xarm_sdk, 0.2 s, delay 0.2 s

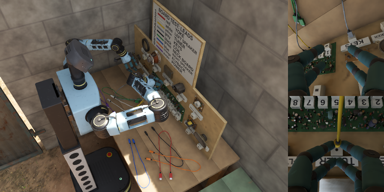R 528 -2 249, 83 0 -56, 0 100 0, 7, tips 18 -9 131, 19 15 132, -19 6 130, -19 -6 130. L 475 273 197, 41 -24 -88, 50 87 0, 41, tips 18 28 131, 19 -28 131, -19 -28 131, -19 28 131. Base. Camera -48 -882 1318, 31 59 -75, 88 -47 0
right.set_servo_cartesian([528.1, -2.0, 248.6, -179.7, 55.6, -179.5])
right.set_gripper_position(54)
right.move_thumb(18.4, -8.6, 130.9)
right.move_index(18.6, 14.7, 131.7)
right.move_middle(-18.6, 6.0, 130.0)
right.move_ring(-18.6, -6.1, 129.9)
left.set_servo_cartesian([475.4, 273.1, 197.0, -179.7, 28.4, 150.0])
left.set_gripper_position(309)
left.move_thumb(18.0, 28.5, 131.3)
left.move_index(18.6, -28.3, 130.6)
left.move_middle(-18.6, -28.4, 130.9)
left.move_ring(-18.6, 28.3, 131.2)
base.move(0.0, 0.0, 0.0)

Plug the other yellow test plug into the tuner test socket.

right.set_servo_cartesian([539.7, -3.0, 256.2, -180.0, 55.5, -179.4])
right.set_gripper_position(0)
right.move_thumb(18.4, -2.2, 128.2)
right.move_index(18.6, 3.1, 127.6)
right.move_middle(-18.6, -0.2, 127.0)
right.move_ring(-18.6, 0.2, 126.9)
left.set_servo_cartesian([475.3, 273.1, 197.1, -179.7, 28.4, 150.0])
left.move_thumb(18.0, 28.8, 130.7)
left.move_index(18.6, -28.3, 130.5)
left.move_middle(-18.6, -28.8, 130.9)
left.move_ring(-18.6, 29.2, 131.5)
base.move(-0.1, 0.0, 0.0)
